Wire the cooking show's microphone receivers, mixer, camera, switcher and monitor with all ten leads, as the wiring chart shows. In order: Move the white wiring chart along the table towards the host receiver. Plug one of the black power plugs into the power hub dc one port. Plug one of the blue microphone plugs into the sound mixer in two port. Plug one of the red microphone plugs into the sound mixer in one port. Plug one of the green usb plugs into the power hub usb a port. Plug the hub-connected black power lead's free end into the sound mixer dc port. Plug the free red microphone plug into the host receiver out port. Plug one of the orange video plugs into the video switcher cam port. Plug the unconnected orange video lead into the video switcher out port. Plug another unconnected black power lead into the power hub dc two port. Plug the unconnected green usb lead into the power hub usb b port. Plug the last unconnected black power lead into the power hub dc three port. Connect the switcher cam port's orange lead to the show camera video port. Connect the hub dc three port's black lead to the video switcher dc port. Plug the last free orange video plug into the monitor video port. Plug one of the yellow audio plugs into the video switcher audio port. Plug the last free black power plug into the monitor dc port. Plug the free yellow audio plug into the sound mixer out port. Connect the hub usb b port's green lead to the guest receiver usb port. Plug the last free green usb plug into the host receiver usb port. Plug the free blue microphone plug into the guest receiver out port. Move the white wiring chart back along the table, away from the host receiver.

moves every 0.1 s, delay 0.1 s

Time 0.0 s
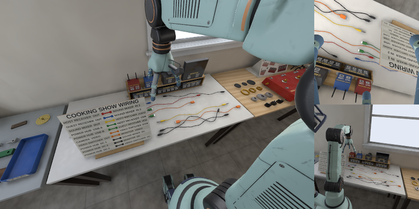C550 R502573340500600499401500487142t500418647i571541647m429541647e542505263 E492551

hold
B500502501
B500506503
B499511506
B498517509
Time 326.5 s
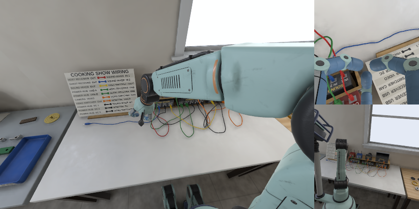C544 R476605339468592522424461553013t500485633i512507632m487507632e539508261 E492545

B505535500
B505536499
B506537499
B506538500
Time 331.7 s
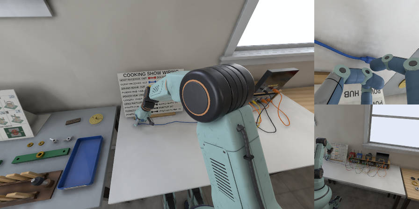C544 R469640351461592497408461493018t500522610i512507632m487507632e526529292 E492545

hold
Rt500502496
R501501500
R502502500
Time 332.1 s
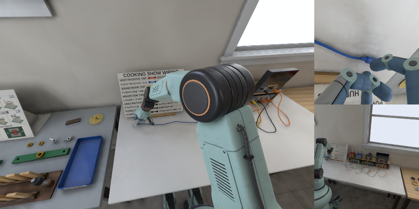C544 R469640351461592497408461493022t500528601i512507632m487507632e526529292 E492545

R503504500
R503504500500500501500t500501501
R503504501
R503504501t500500498
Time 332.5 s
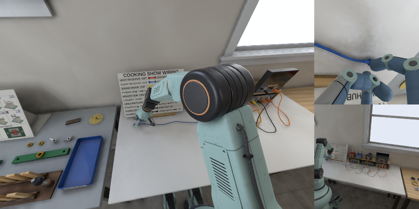C544 R470642351461592497408460493022t500528602i512507632m487507632e526529293 E492545

R503504500501500500500
R502505499
R501505500
R500506500
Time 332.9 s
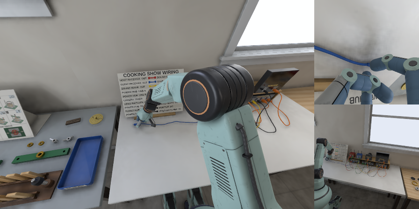C544 R471644351461592497408460493022t500528599i512507632m487507632e526530293 E492545

R499506500t500500501
R500506500
R500506500t500500502
R500506500t500500502
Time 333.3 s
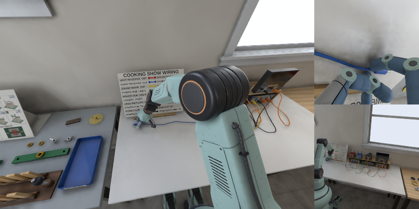C544 R471646351461592497408461493022t500528600i512507632m487507632e526531295 E492545

R500500500
Rt500500498m500500501
hold
hold
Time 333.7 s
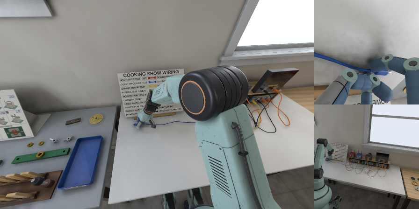C544 R471646351461592497408461493022t500528600i512507632m487507632e526531294 E492545

hold
hold
R495499500
R491499499t500500501
R494499499t500500502
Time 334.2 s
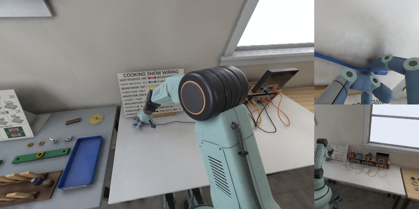C544 R469646351461592497408461493022t500528599i512507632m487507633e525531294 E492545

hold
hold
R500500500t500500498
hold
Ri496498501m504497501
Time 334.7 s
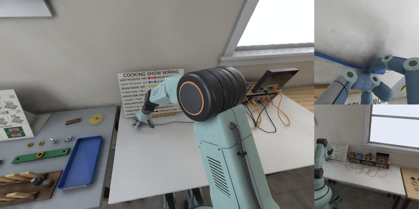C544 R468646351461592497408461493022t500528600i512507632m487507633e525531294 E492545

Ri494496501m506497501
Ri491495495m509495494
Rt500500501i490494492m511494491
Ri490495492
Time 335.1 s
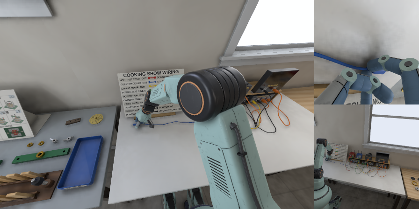C544 R468646351461592497408461493015t500528599i508503632m491503632e525531294 E492545

Rt500500502i491497494m510498494
Rt500500502i491499495m509499495
hold
Rt500500498
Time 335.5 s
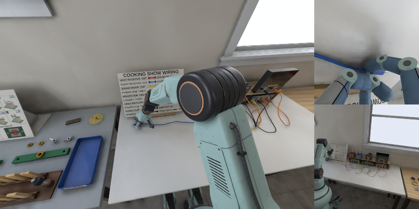C544 R468646351461592497408461493014t500528602i508501631m491501631e525531294 E492545

Ri491500495
hold
hold
R503488499
R507476498500501500500
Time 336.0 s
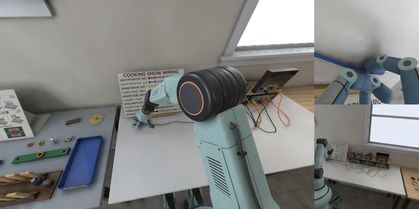C544 R469644351461592497408461493014t500528599i508501631m491502631e526530293 E492545

R519470495500503499500
R531471491499506498500
R540474489499507498500
R544478488499507498500
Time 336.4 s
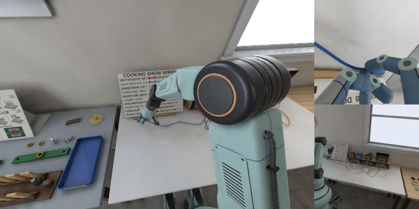C544 R481631347462593500407462500014t500528599i508501631m491502631e534520284 E492545

R545480488498508498500
R546481489498509497500
R546482491499510497500
R547483491499511497500
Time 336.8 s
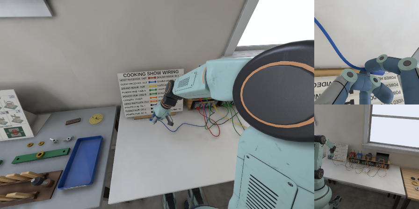C544 R501623343465594504407465513014t500528599i508501631m491502631e542513272 E492545

R547484492498512497500
R548485494498513497500
R548486495499513497500
R547486495499513497500
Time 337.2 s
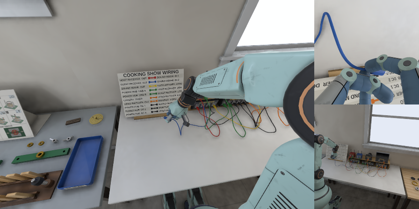C544 R522616340469595509411468531014t500528599i508501631m491502631e547508262 E492545

R548486495499514497500
R548487497499515498500
R548488498500515498500
R549488498500516498500
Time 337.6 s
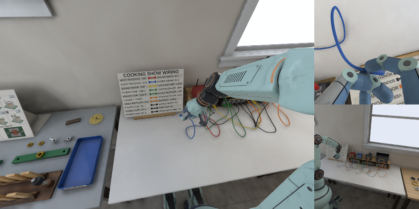C544 R543610338474595515419470550014t500528599i508501631m491502631e548506254 E492545

R548489499500516498500
R548490500500516498500
R549492502500516498500
R549493503501517499500
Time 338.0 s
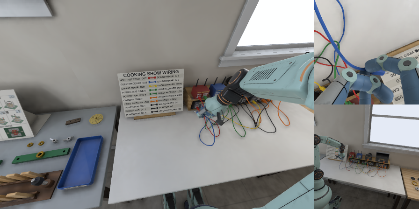C544 R564605338480596521433471568014t500528599i508501631m491502631e549506253 E492545

R549495505501517499500
R548498508501517499500
R546501512502518500500
R544503514503518500500
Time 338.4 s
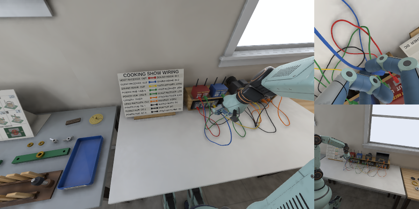C544 R585604341485595527453469583014t500528599i508501631m491502631e552507257 E492545

R541505519503518500500
R534506526503517501500
R523509535503516501500
R513511543503514501500
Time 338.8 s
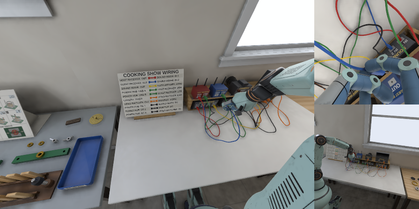C544 R600607352492594534476465591014t500528599i508501631m491502631e559510267 E492545

R505513545503510501500
R501514543502507500500
R501512534502504500500
R502509524501502500500
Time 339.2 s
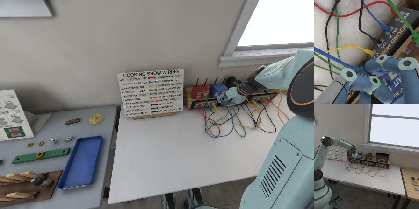C544 R602613370495593536487463592014t500528599i508501631m491502631e564517279 E492545

R502504512
R500501504
hold
R500500500501500500500
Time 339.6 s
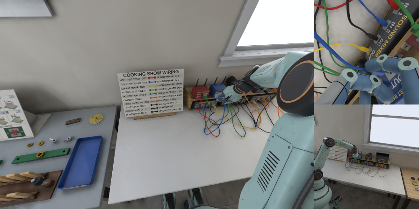C544 R602614373495593537487463592014t500528599i508501631m491502631e565519282 E492545

hold
hold
hold
hold
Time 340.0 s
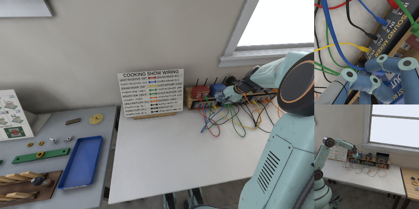C544 R603614373495593537488462592014t500528599i508501631m491502631e565519281 E492545

hold
hold
hold
hold
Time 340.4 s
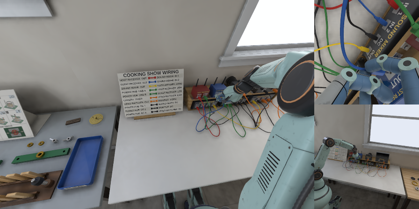C544 R603614373495593537487462592014t500528599i508501631m491502631e565519281 E492545

hold
hold
R499500502499500500500
R499500505498499500500
R500501507
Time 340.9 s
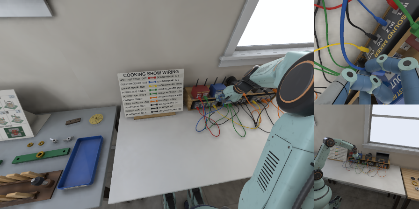C544 R602614374495593536487464592014t500528599i508501631m491502631e566519283 E492545

R501502507
R501503505
R501502504
R501501504
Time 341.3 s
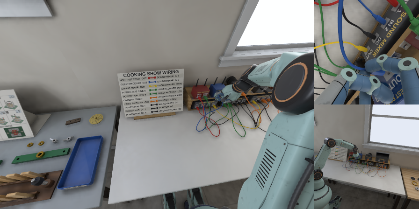C544 R603615376495593536487464592014t500528599i508501631m491502631e567521285 E492545

R499500504
hold
hold
hold
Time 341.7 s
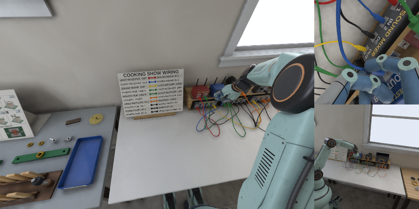C544 R603615377495593536487464592014t500528599i508501631m491501631e567521285 E492545

R500500504
R499500507501501500500
R498500509
R498500510501500500500
R499500510502500500500t500500502
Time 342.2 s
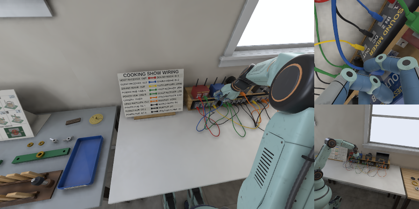C544 R602614380495593536487463592014t500528599i508498630m491498630e567522287 E492545

R499501511t500500503i491504497m506503498
R499501512t500500502i493505499m506505499
R499501512501500500500t500500499
R499501509t500500497i492505498m507505498
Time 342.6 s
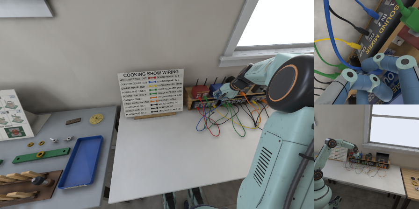C544 R602614382495592538487462592016t500528602i509494628m491494628e567523288 E492545

Rm507506499
R500501503
R501501498
R502501495
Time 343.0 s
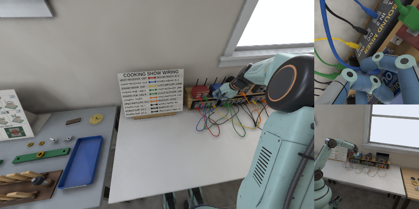C544 R602614382495592539487461591016t500528599i508495628m491495628e567522287 E492545

R502501493
R501501495t500500503
Ri491499495m507500496
hold
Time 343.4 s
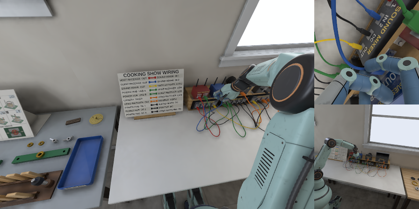C544 R602614379495592539487461591014t500528600i508501631m491501631e567521285 E492545

Rt500500498m507500496
Rt500490512i501504502m499504502
R501501497t500463530i505507502m495507502
R501501496t500464529i506508502m495508502
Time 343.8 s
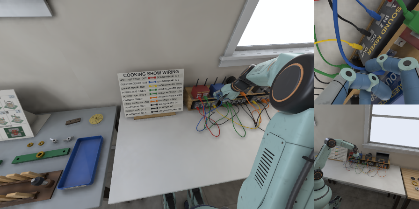C544 R603614379495592539487461591009t500517614i510504632m490504632e567521285 E492545

R501500496i505507501m495507501
R501497496t500480508i501503500
R500490494t500484506i499499499m500499499
R499481490t500486505
